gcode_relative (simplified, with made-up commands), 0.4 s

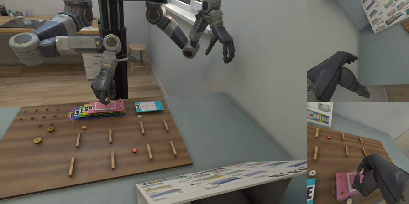R 462 -194 881, 10 8 -99, 64 -77 0, 3, tips 17 33 106, 18 59 108, 7 43 68, -10 41 61, -21 40 55. L 495 337 1033, 4 1 -100, -99 -10 -4, 96, tips 15 12 123, 21 -106 124, 4 -106 125, -13 -107 122, -28 -104 102. Base. Camera 1000 -305 1311, -67 41 -62, 47 88 8

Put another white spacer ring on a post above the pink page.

T1 G91 G1 X17.8 Y33.3 Z-0.5 A-0.4 B0.0 C4.3 S0.4
T2 G91 G1 X0.0 Y0.4 Z-0.1
